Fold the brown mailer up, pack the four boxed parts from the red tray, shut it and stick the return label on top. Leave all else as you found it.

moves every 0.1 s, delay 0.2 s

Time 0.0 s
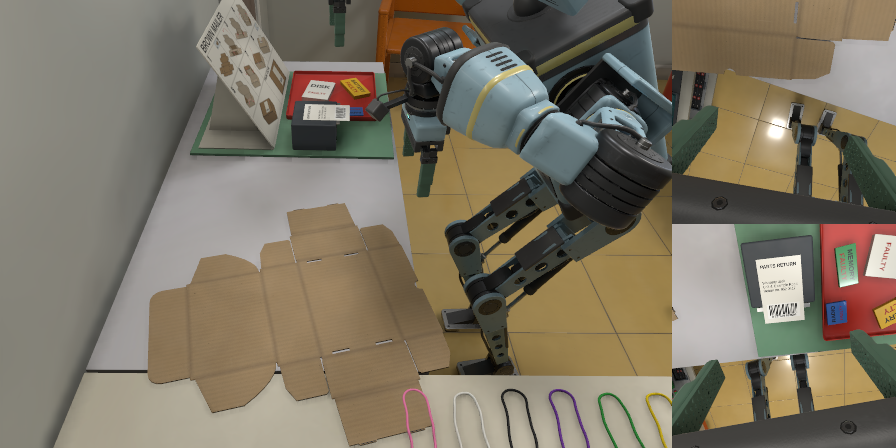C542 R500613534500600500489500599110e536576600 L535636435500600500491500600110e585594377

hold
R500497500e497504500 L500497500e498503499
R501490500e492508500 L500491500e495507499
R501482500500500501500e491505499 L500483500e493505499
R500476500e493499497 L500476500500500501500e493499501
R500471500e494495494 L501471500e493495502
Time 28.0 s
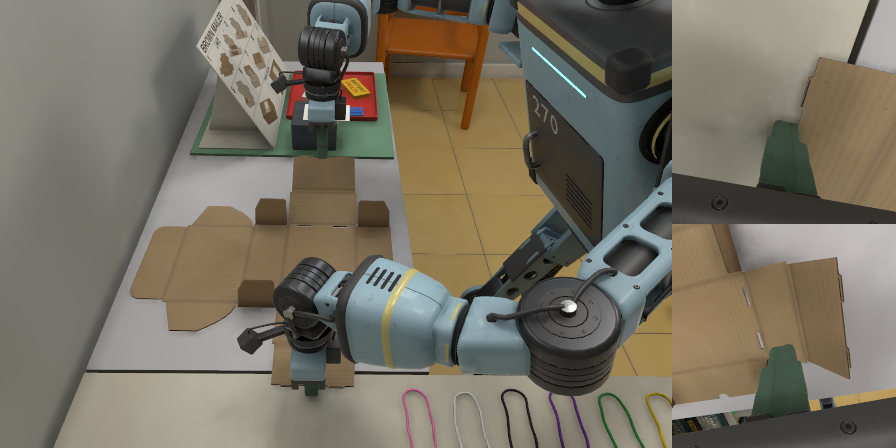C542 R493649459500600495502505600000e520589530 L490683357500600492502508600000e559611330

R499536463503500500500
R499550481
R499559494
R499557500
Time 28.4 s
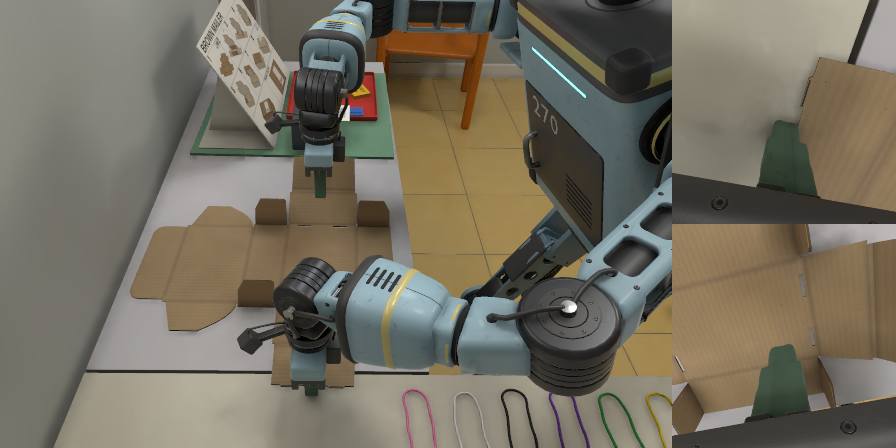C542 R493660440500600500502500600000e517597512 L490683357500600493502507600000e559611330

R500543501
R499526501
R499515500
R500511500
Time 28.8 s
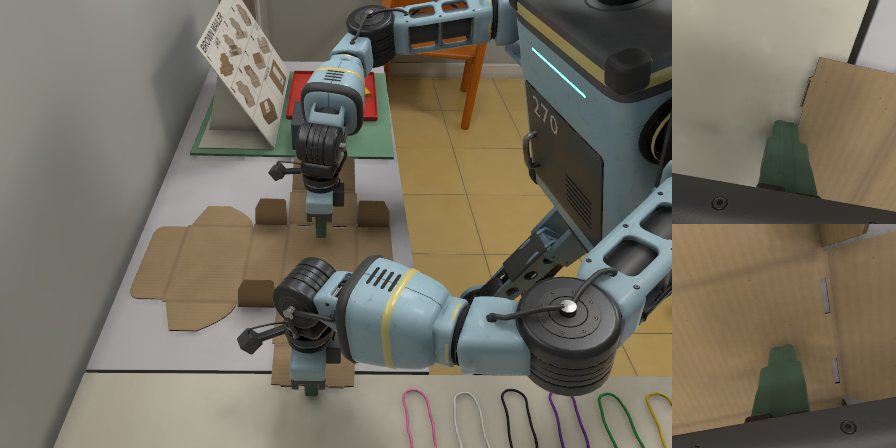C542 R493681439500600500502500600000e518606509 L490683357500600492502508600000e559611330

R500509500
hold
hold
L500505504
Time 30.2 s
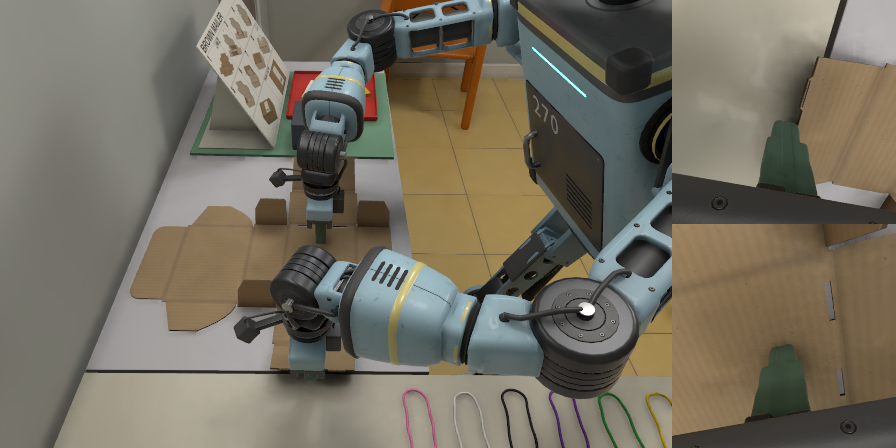C542 R493682439500600500502500600000e518607509 L490673360500600508502492600000e561609327

L500498523519501499500
R501510499 L500488524515501499500
L499472524509500500500
L499466528500500500500
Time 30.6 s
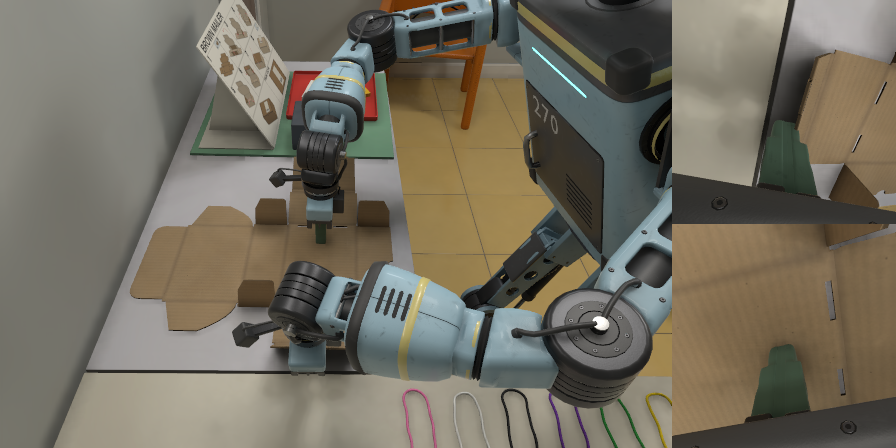C542 R493682439500600500502500600000e518607509 L490669368501594533503467594000e563610326

L499469533491500500500
L499474538486500500500
L499480541484500501500
L499487543484500501500e474482532
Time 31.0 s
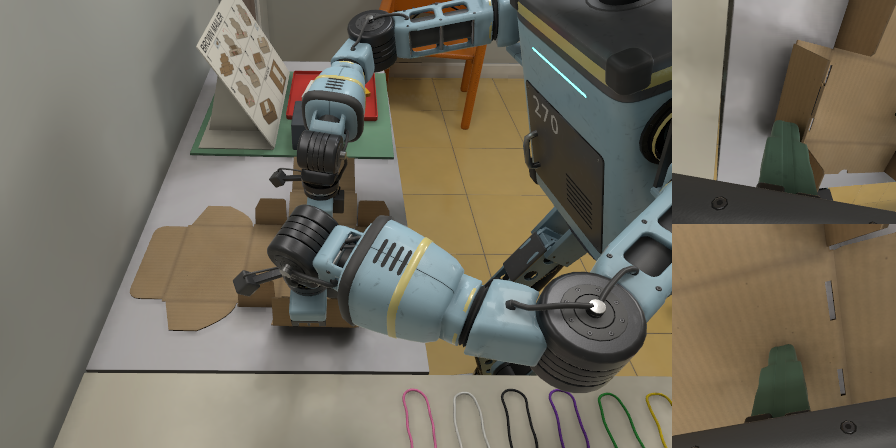C542 R493682439500600500502500600000e518607509 L491656382501597524503476597000e558604330

L499494538485500500500e477485533
L499499513493500500500
L498502486502500500500
L498504470507499500500
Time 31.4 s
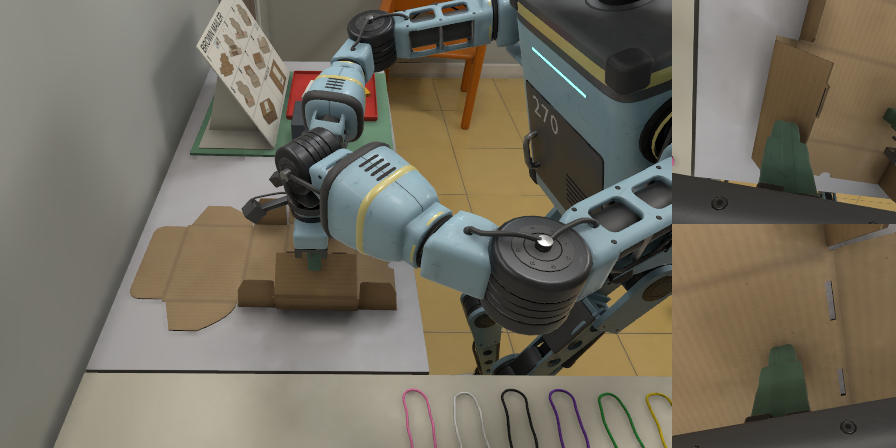C542 R493682439500600500502500600000e518607509 L491652396500600505503495600000e549598341

L498505470508500500500
L498507472507500500500
R501506499 L499510473505500499500
R502487499500501500500e498489502 L499512474504500499500
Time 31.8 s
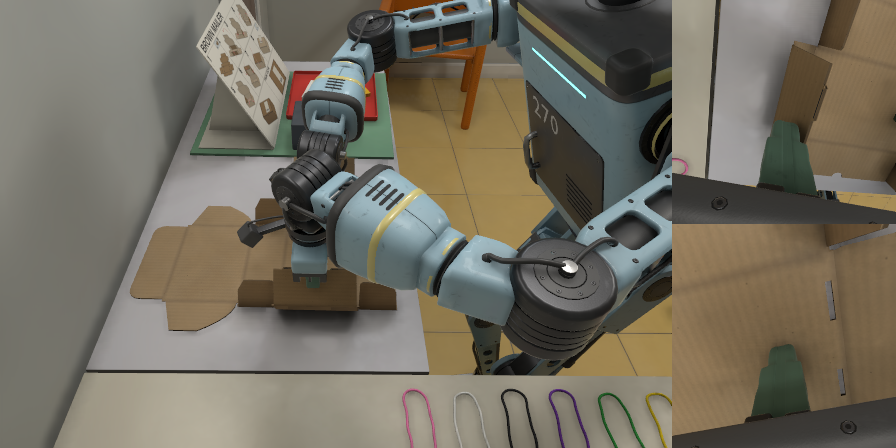C542 R493682439500600500502500600000e518607509 L491653383500599515503485599000e555601332

R503466499499503500500 L498511472504500500500
R505458497496509500500 L500509458503500501500e516501483
R511469495494516499500 L505508449e520499479
R513483493493518498500 L521503464499499503500e529499472
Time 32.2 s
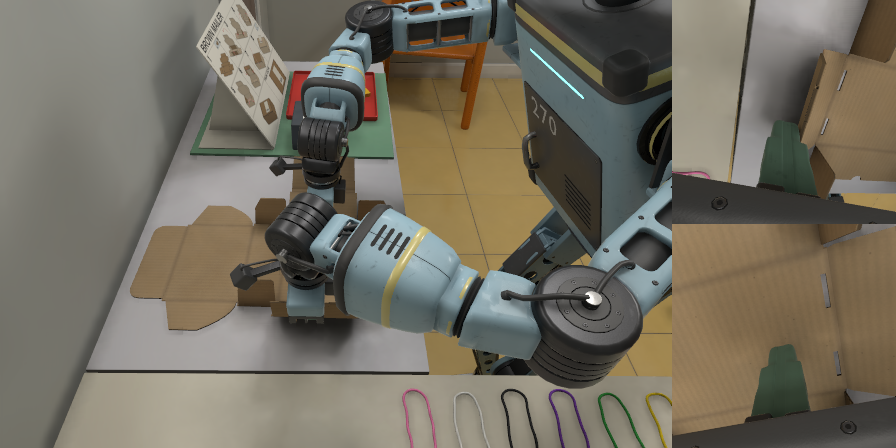C542 R494671438499600498508502600000e517600512 L490658369500598521503479598000e561603326

R512491493493518498500 L539499485498499505500e539498466
R511493494493518499500 L547493500497499508500
R512495494492519499500 L550493508496499509500
R513495493492520499500 L546494519496499511500
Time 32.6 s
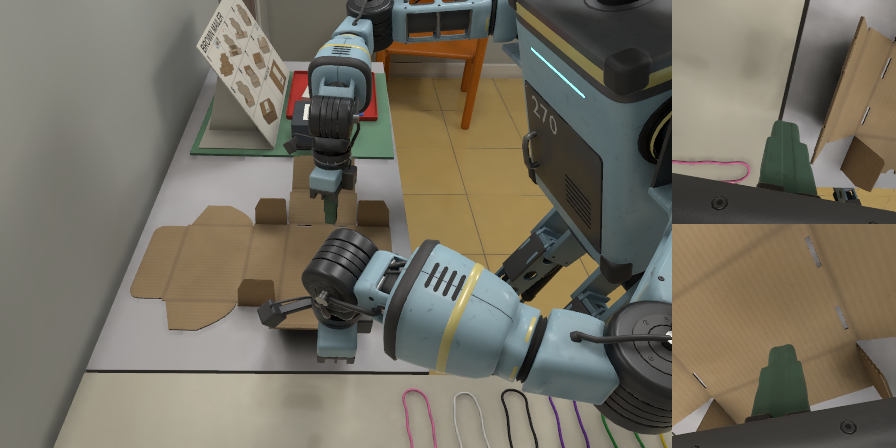C542 R499665436499599488535512593000e518599517 L504657360493598518503482598000e576602313

R513494493492521499500 L533496538495499513500
R513494493491521499500 L521501552494499515500
R512494493491521498500 L517510557494499516500
R513493493491521498500 L517519555494498516500e473520520
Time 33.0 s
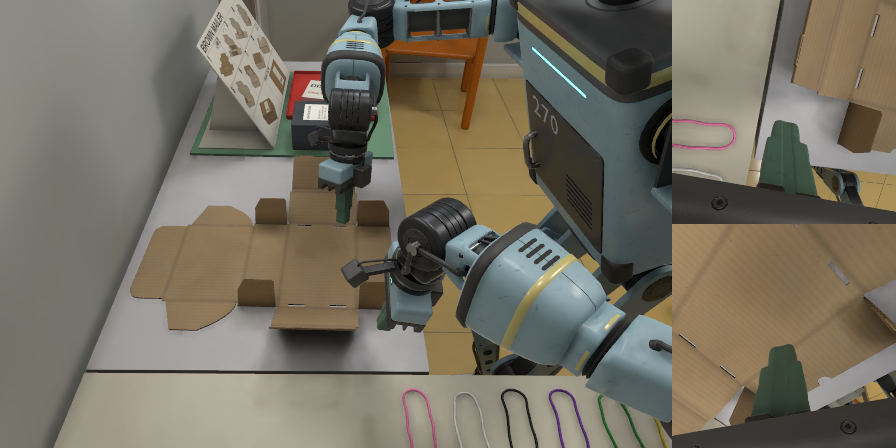C542 R505663433495597476562522576000e519601522 L519656374473596510504491599000e583603309

R513493493492522499500 L518528550494498516500e470528527
R513493493492522499500 L515527539495499514500
R513494493492522498500 L509515521
R512492493491522499500 L502503506500500502500
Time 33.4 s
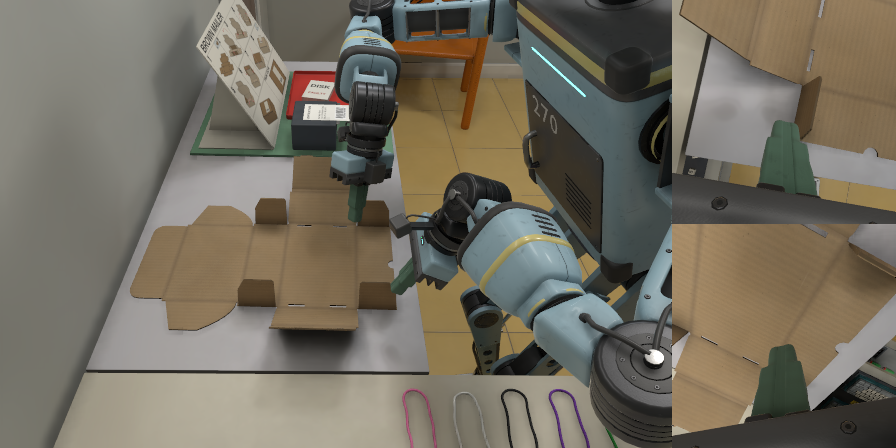C542 R510660430487594467582528549000e520603525 L527666395452588501503500600000e572614319

R512493493491522499500e501505500
R512493493492521499500
R512493494492521499500
R510494495492519499500
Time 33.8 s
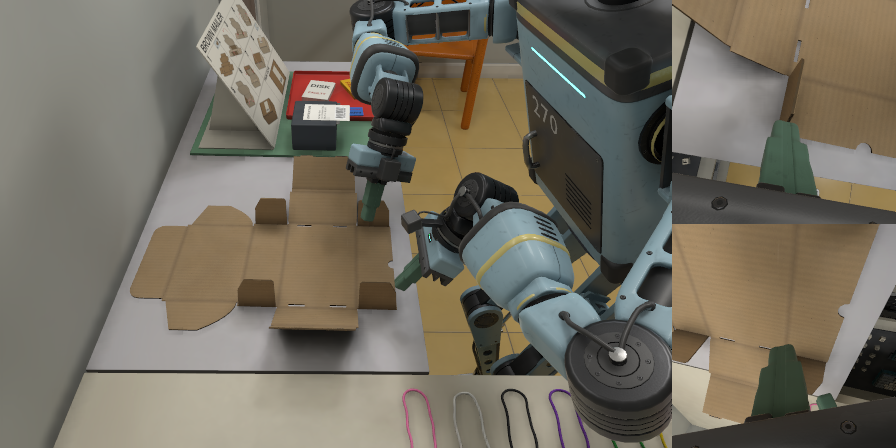C542 R515656427477589461594531516000e520605525 L527667397450587501503500600000e571616320

R506497497
R502499499499503499500
hold
hold
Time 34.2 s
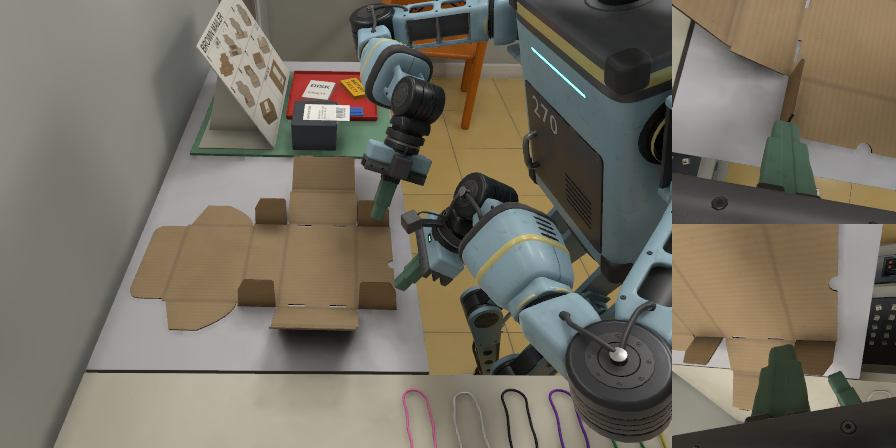C542 R518654425471587460595531498000e520608524 L527666397450587501503500600000e571616320

hold
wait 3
R500503501500500500526 L498503500500500506526
R500505503 L496506500500500512500
R500506503 L496508501500500514500
